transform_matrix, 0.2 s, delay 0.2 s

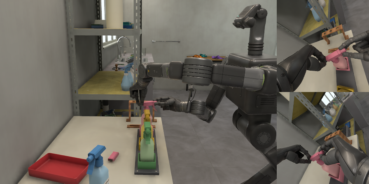R 457 -79 186, 99 13 -8, 13 -99 1, 2, tips 14 40 122, 26 59 127, 4 55 124, -10 43 56, -22 42 51. L 538 -45 192, 0 0 -100, -45 89 0, 0, tips 14 -43 124, 24 -50 125, 6 -53 125, -10 -41 61, -21 -41 55. Base. Camera 514 1098 564, 3 -96 -26, -100 -3 0
right matrix: 0.083 0.130 0.988 0.457 0.018 -0.991 0.129 -0.079 0.996 0.007 -0.084 0.186; gripper: 0.002; thumb: 0.014 0.040 0.122; index: 0.026 0.059 0.127; middle: 0.004 0.055 0.124; ring: -0.010 0.043 0.056; little: -0.022 0.042 0.051
left matrix: -0.894 -0.449 0.002 0.538 -0.449 0.894 0.001 -0.045 -0.002 0.000 -1.000 0.192; gripper: 0.000; thumb: 0.014 -0.043 0.124; index: 0.024 -0.050 0.125; middle: 0.006 -0.053 0.125; ring: -0.010 -0.041 0.061; little: -0.021 -0.041 0.055
base: 0.000 0.000 0.000

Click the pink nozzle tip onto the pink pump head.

right matrix: 0.084 0.131 0.988 0.455 0.020 -0.991 0.130 -0.080 0.996 0.008 -0.086 0.186; gripper: 0.000; thumb: 0.017 0.058 0.115; index: 0.021 0.041 0.120; middle: 0.005 0.046 0.119; little: -0.021 0.041 0.051
left matrix: -0.896 -0.444 0.002 0.541 -0.444 0.896 0.002 -0.044 -0.002 0.001 -1.000 0.191; thumb: 0.015 -0.046 0.123; index: 0.024 -0.049 0.125; middle: 0.007 -0.051 0.124; little: -0.021 -0.041 0.054
